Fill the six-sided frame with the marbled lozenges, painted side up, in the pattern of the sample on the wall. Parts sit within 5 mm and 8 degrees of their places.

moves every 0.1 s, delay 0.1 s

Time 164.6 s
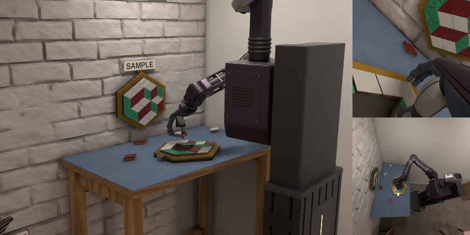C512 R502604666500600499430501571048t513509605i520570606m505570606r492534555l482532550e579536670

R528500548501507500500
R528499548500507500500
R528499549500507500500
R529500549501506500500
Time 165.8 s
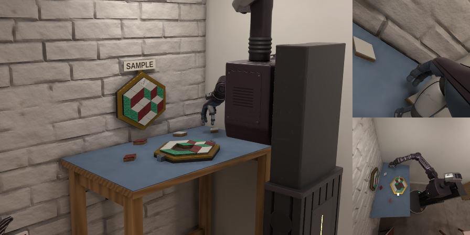C512 R538605728500600499453500588048t513509605i520570606m505570606r492534555l482532550e599539668

R517523530501506500500
R509518516
R503507505501502499500
hold
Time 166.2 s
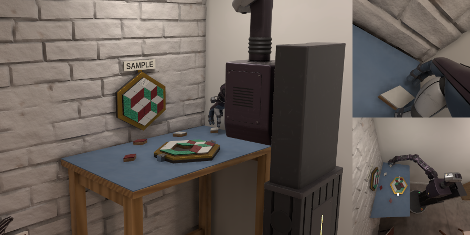C512 R545612741499600499460500592048t513509605i520570606m505570606r492534555l482532550e592544669

hold
hold
R499509498t500505500i499496500m500495500
R499517497
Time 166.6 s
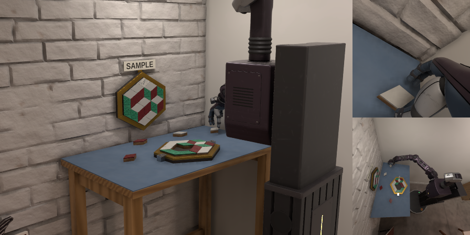C512 R545612741500600500461500592048t513509605i520570606m505570606r492534555l482532550e592544669

R499514497i500496500m500494500
Rt500504500i500495500m500494500
Rt500504500i500494500m500494500
Rt500504500i500494500m500494500
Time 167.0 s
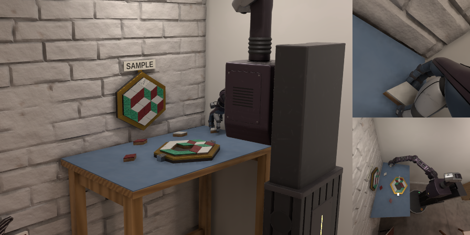C512 R545617741500600500461500592037t513514605i520565606m505563606r492534555l482532550e590547669

Rt500499500i500493500m500499500
R500497498t500501499i500498499m500498499
R500488498t500507499i500497499m500496499r500500499l501500499
R499478497499500500500t501510499m500496499r500500498l501500498
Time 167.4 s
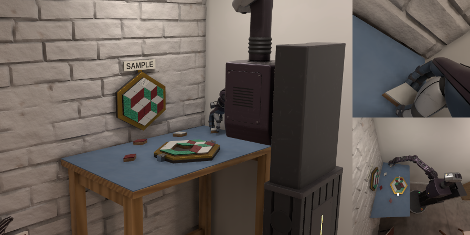C512 R545617741500600500461500592034t513513605i520559606m505560606r492534555l482532550e591547669

R495471488498501500500t501509499r500500497
R491471476497502499500t501507499l500500498
R486480463497503499500r500500498l500500498
R483492454497502499500t500507499r500500498
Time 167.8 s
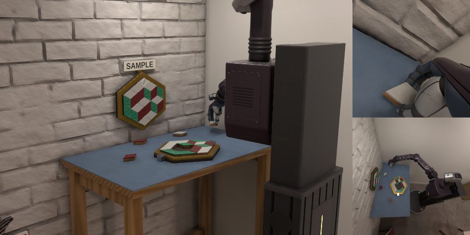C512 R543607737501600498462502593032t513515605i520560605m505560606r492533553l483533548e595541669

R481499450497502499500e509493498
R480500450496502499500e503492499
R480500450496502499500r499501499l500501499
R480500449496502499500
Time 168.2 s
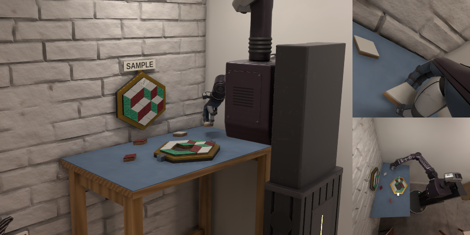C512 R536605717502600494466506594032t513515605i520560605m505560606r492533551l482533546e600537668

R480500449496503499500
R480500450497503499500
R480500450497502499500
R480500449496502499500e480495503
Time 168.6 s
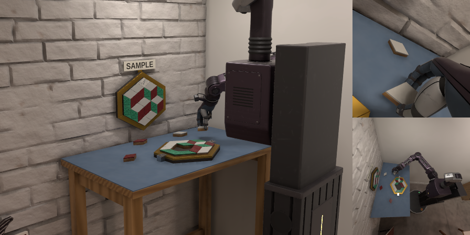C512 R527605697502599489469511595032t513515605i520560605m505560606r491534550l482534545e597536668

R480500450496502498500
R480499450497502498500
R480500450497502499500e471496502
R480500450496502499500e463486499
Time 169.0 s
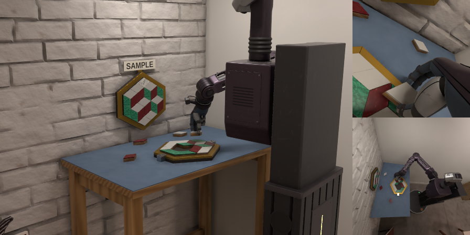C512 R519605676504599485472515595032t513515605i520560605m505560606r491534550l482534545e588535669

R480500450496502499500e457480496
R481500452497502499500e456479493
R484502459497503499500e459484491
R488506469497503499500e469494493
